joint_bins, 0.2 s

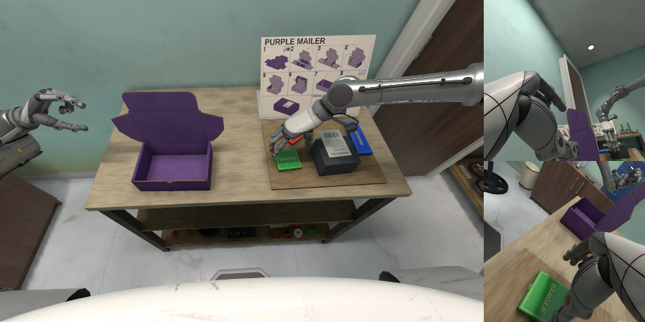R joints 71 66 -89 114 110 -39 -50, 534 -187 913, 0 0 -100, -10 99 0, 101, tips 9 -7 134, 24 110 136, 6 110 135, -11 110 131. L joints 32 62 -50 52 4 99 86, 564 413 1062, -12 -93 -34, -32 36 -88, 35, tips 13 -14 134, 17 -84 136, 6 -47 80, -11 -43 71. Torso joints 786. Base. Head -3 56. Camera 127 -3 1471, 55 -3 -83, -5 -100 0

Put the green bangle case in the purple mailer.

127 127 128 127 129 128 127 247 128 128 128 128 129 128 128 127 128 128 127 128 129 127 128 127 128 128 128 84 128 128 128 128 128 128 128 128 128 128 128 129 128 128 128 128 128 128
